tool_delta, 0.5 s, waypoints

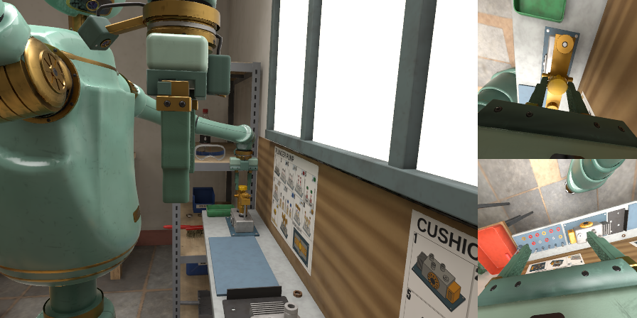R -55 65 309, 0 100 0, -10 0 99, 110. L 26 317 1258, 0 100 0, 100 0 9, 37. Base. Camera 480, 0 16 99, 100 -3 0

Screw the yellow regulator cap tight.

R500500500 L500500500499501567463
